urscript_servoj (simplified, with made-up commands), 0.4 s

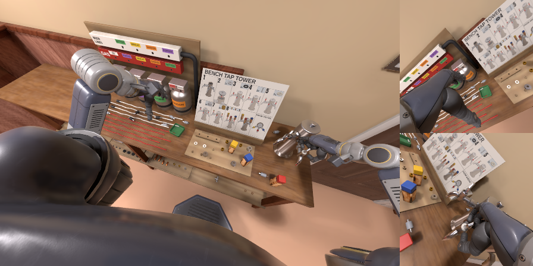R joints 82 65 -90 93 80 -57 -25, 481 -332 963, 1 0 -100, 84 54 1, 17, tips 17 24 107, 17 69 107, 6 44 72, -10 39 62, -21 39 56. L joints 74 58 -50 130 60 -108 27, 382 295 1131, 0 0 -100, -100 0 0, 96, tips 15 12 123, 21 -106 124, 4 -106 125, -13 -107 122, -28 -104 102. Torso joints 660. Base. Camera 98 23 1507, 50 18 -85, 33 -94 0
right: servoj([1.4256, 1.1349, -1.5680, 1.6293, 1.3994, -0.9938, -0.4447])
right: rq_move(209)
right: set_thumb([0.017, 0.024, 0.107])
right: set_index([0.017, 0.069, 0.107])
right: set_middle([0.006, 0.044, 0.072])
right: set_ring([-0.010, 0.039, 0.062])
right: set_little([-0.021, 0.039, 0.056])
left: servoj([1.2939, 1.0095, -0.8708, 2.2609, 1.0479, -1.8861, 0.4645])
left: rq_move(0)
left: set_thumb([0.015, 0.012, 0.123])
left: set_index([0.021, -0.106, 0.124])
left: set_middle([0.004, -0.106, 0.125])
left: set_ring([-0.013, -0.107, 0.122])
left: set_little([-0.028, -0.104, 0.102])
set_torso([0.660])
set_base([0.000, 0.000, 0.0000])

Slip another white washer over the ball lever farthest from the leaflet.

right: servoj([1.4255, 1.1385, -1.5647, 1.6330, 1.4010, -0.9976, -0.4409])
right: rq_move(210)
right: set_index([0.017, 0.070, 0.108])
right: set_middle([0.006, 0.043, 0.074])
right: set_ring([-0.010, 0.040, 0.066])
right: set_little([-0.021, 0.039, 0.059])
set_base([0.000, 0.000, 0.0002])
